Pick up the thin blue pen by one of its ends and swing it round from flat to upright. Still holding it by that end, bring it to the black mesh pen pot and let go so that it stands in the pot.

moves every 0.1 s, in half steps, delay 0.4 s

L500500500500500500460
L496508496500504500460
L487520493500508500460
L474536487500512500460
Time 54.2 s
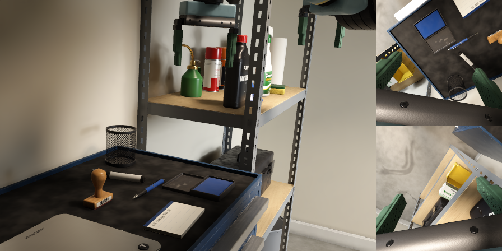C513 R590501527500600501406500465110e664458530 L511517467501600499406500466110e498461394

L468548484500518500462e498540480
L464556482500522500500e507494477
L457566477500526502500
L453578475500530502500
L449586474500532502500
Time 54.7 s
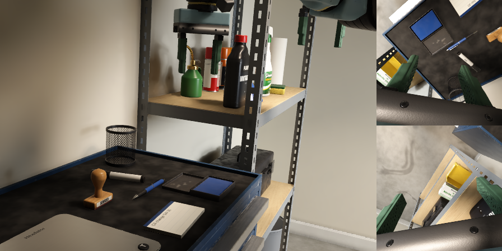C513 R590501527499600501406500465110e664458530 L507522465501600500404501472056e497468392

L449588474500532500500
L453590473502532500500
L455590475502532502500
L457590477500532502500
L460592480500532502500
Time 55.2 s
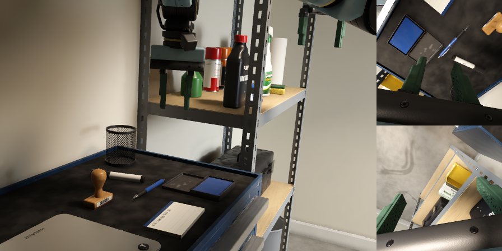C513 R590501527499600501406500465110e664458530 L497540460501600500400501496039e499465388

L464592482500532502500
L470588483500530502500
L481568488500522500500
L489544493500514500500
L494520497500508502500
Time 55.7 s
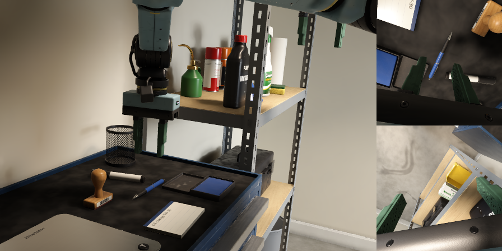C513 R590501527500600501406500465110e664458530 L485564454501600501403501525039e497473389

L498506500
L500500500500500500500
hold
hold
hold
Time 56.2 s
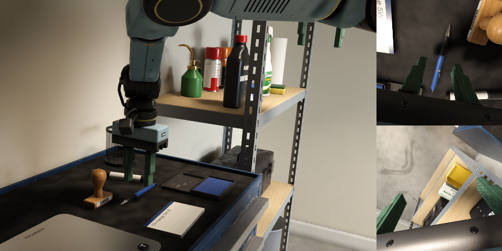C513 R590501527500600501406500465110e664458530 L480580451501600501409500542039e496483391

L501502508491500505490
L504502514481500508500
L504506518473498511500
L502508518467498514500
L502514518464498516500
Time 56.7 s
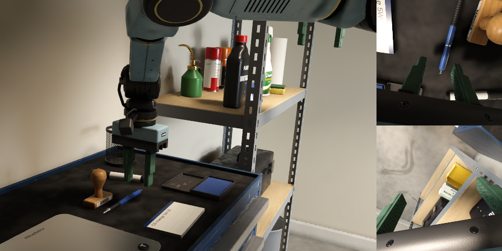C513 R590501527500600501406500465110e664458530 L480580451500600500409500542039e496483391

L502516516464498518500
L503520512464500516500
L503520506466500516500
L502518502477500511500
L502516500491500505500
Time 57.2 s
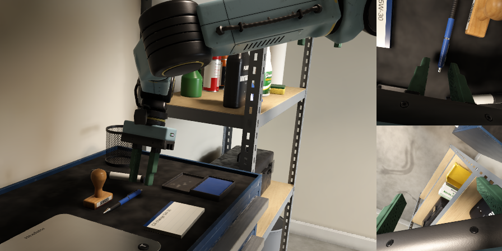C513 R590501527500600501406500465110e664458530 L481582456488596473409500542029e497502399

hold
hold
hold
L500502500500500500470
hold
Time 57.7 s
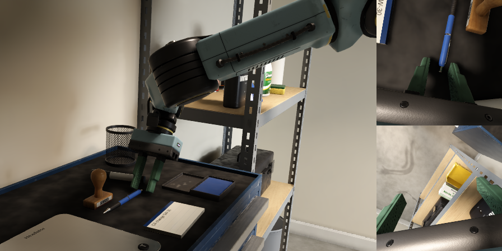C513 R590501527500600501406500465110e664458530 L481587457479587455409500542029e500516411

L500500500
hold
hold
hold
hold
hold
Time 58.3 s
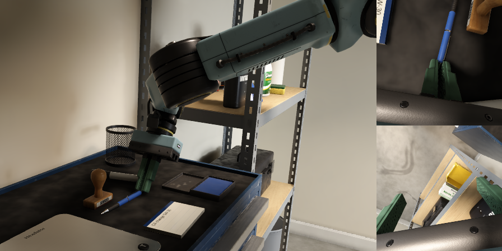C513 R590501527500600501406500465110e664458530 L481587457479587455409499542004e500516411

L500500500500500500523
hold
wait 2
L498498496
L495496489500502500500
L492496483500506500500
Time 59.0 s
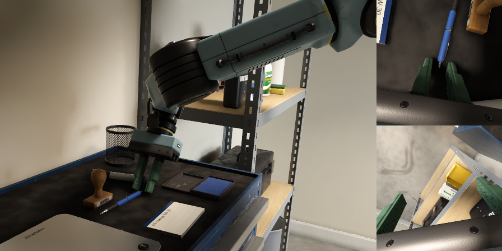C513 R590501527500600501406500465110e664458530 L481587457479587455409499542026e500516411

L488498479500506498500
L487502477498506498500
L490504481
L495506489500504500500
hold
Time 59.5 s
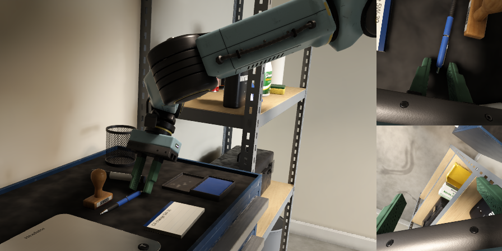C513 R590501527500600501406500465110e664458530 L480587455478587456410500544026e500514409

L498500498
hold
L500500500500500500474
hold
hold
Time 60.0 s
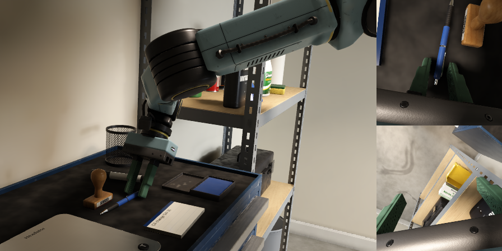C513 R590501527500600501406500465110e664458530 L478587451477587456412501547026e499512407

hold
hold
hold
hold
hold
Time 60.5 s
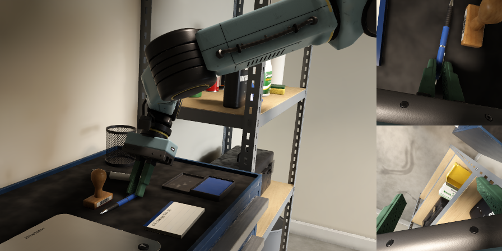C513 R590501527500600501406500465110e664458530 L478587451477587456412501547011e499512407

L500482500508494503500
L498458502519486506500
L497430506535476508500
L496412515548470511500
L493402525554466512500
L492402533556464512500
L487406544558464512500
L484412550558464512500
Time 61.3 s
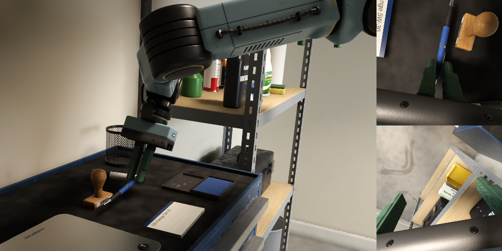C513 R590501527500600501406500465110e664458530 L477577452477593470407488534011e497504400

L480418557558464512500
L477422563558464514500
L474430571558462514500
L473438580558462514500
L469448586556464514500
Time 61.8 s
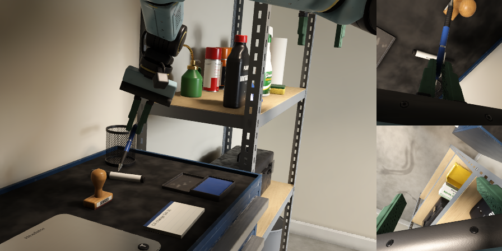C513 R590501527500600501406500465110e664458530 L474552463470595510405471491011e497473389

L468456590556464514500
L466464592558464514500
L464474595556464514500
L466484588546470511500
L471492578533478508500
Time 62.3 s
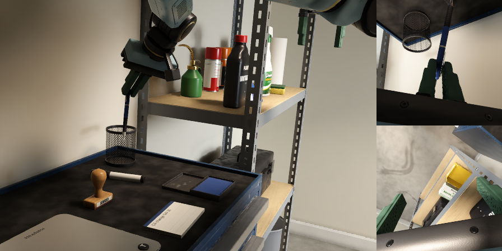C513 R590501527500600501406500465110e664458530 L467535484451576542419478446011e498471388

L480498555517488504500e502558550
L488500534506496501500
L494500515
hold
hold
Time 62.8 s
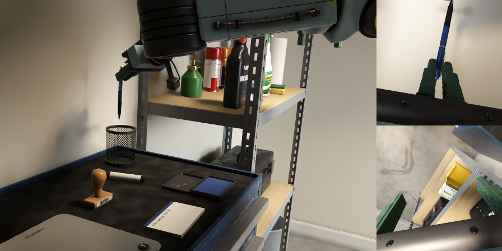C513 R590501527500600501406500465110e664458530 L459530507432551553438499422011e495497401

hold
hold
L498520500498500498500
L496542500498500496500
L494566503495500494500
L494578505493500493500
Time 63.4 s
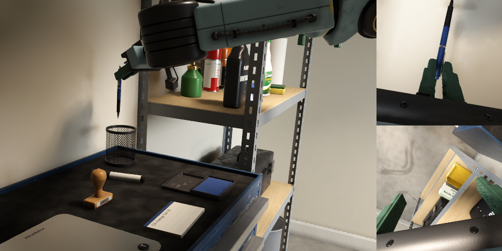C513 R590501527500600501406500465110e664458530 L458530510432550553438500421011e495501405

L493582507493500493500
L493578505495500493500
L494564503495500494500
L496548502496500496500
L498532502498500496500
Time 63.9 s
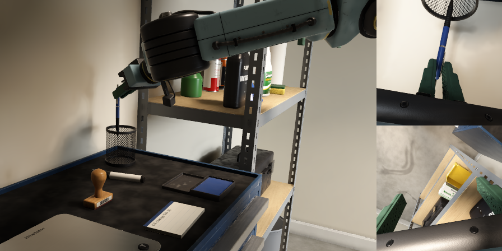C513 R590501527500600501406500465110e664458530 L457542510434555552438500421011e497505407

L498522500
L500512500
hold
hold
hold
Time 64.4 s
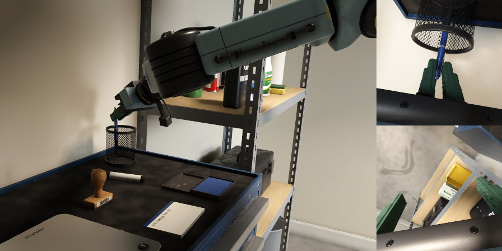C513 R590501527500600501406500465110e664458530 L456558511437560549438500421011e499512411

L500498500500500500525
hold
hold
hold
hold
hold
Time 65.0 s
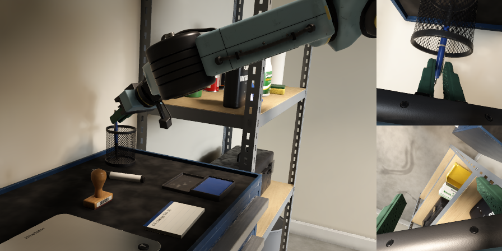C513 R590501527500600501406500465110e664458530 L456559511437560549438500421020e499513411

L504494498
L513484490
L526462481
L537436472
L541416469
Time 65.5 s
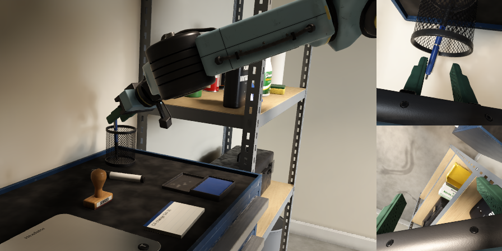C513 R590501527500600501406500465110e664458530 L456559511437560549438500421036e499513411

L537406472
L528414479
L519434486
L509460493
hold
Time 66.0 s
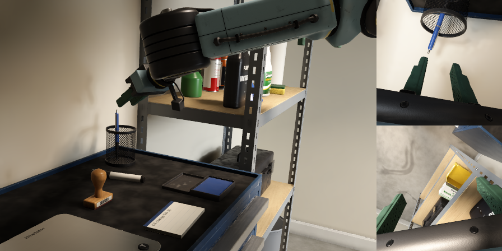C513 R590501527500600501406500465110e664458530 L464544505437560549438500421036e497504404

hold
hold
L500500500
hold
hold
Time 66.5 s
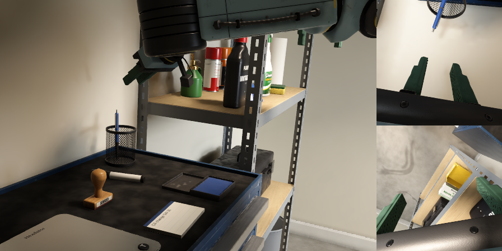C513 R590501527500600501406500465110e664458530 L467532502437560549438500421036e495496401

hold
hold
hold
hold
hold
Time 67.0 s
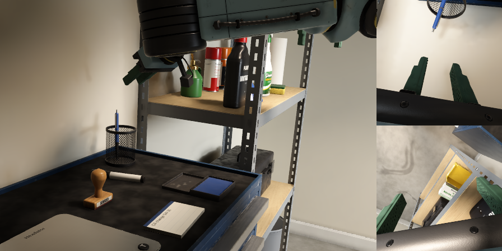C513 R590501527500600501406500465110e664458530 L467532502437560549438500421036e495496401

hold
hold
hold
hold
hold
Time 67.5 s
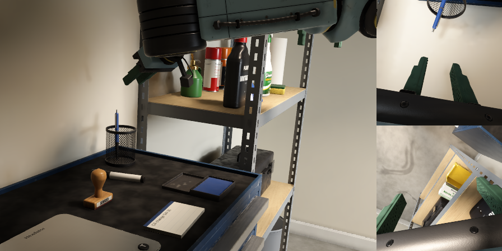C513 R590501527500600501406500465110e664458530 L467532502437560549438500421036e495496401

done
